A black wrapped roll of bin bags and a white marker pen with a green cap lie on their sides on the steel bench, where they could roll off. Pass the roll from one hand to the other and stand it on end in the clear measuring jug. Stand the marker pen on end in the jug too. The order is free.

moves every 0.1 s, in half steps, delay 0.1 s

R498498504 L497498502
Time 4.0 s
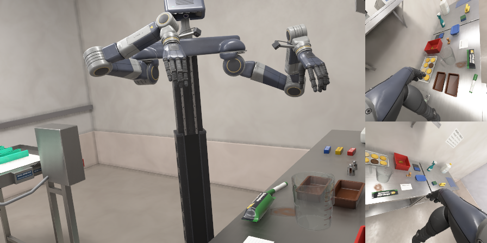C510 R498519539500600500514500401096t515488623i521606624m504606625r487607622l472604602e421494575 L618536567500600500486500599096t515512623i521394624m504394625r487393622l472396602e631541644

Lm500502500
Li498500500m500519499r500511501l500502501
R498500501 Li496500500m500544485r500542494l502524507
Li495500500m501556462r502564467l506554496
Lm502542456r503552448l507562468
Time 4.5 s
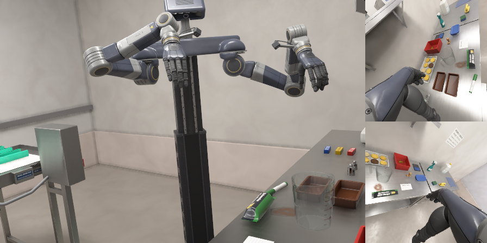C510 R498519539500600500514500401096t515488623i521606624m504606625r487607622l472604602e421494575 L618536567500600500486500599081t515512623i518394624m504438610r488436615l474422609e631541644

Li498500500m502519468r502523454l504539454
Lr501504475l502512462
Lm501501493
Lt500499500i499501500m500500495r500501497
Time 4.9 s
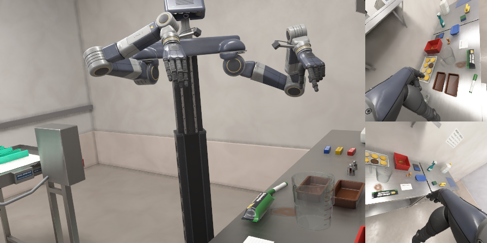C510 R498519539500600500514500401096t515488623i521606624m504606625r487607622l472604602e421494575 L618536567500600500486500599072t515512623i516395624m506457578r490460568l479461562e631541644

L494514501498498504500t500491501i499509501r500500498l500500498
L485536502494492509500t500487501i500511501
L476560503492488514500t500485501i500515501
L471580502491484520500t500487500i500513500
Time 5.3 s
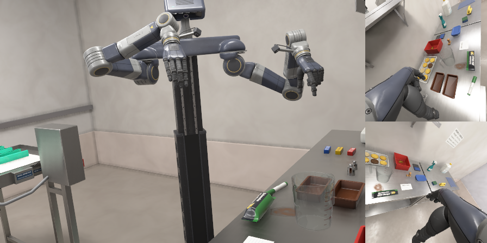C510 R498519539500600500514500401096t515488623i521606624m504606625r487607622l472604602e421494575 L615544567493600496481502598053t515500624i515407625m506456574r490460566l478461560e627550647

L467592499488480522500t500487500i500513500e434596538
L462596500486480523500t500486500i500512500e417598544
L462598502486480523500t500492500e397596542
L462598502487480524500t500489499i501511499m500500499r500500499l501500499e376590539
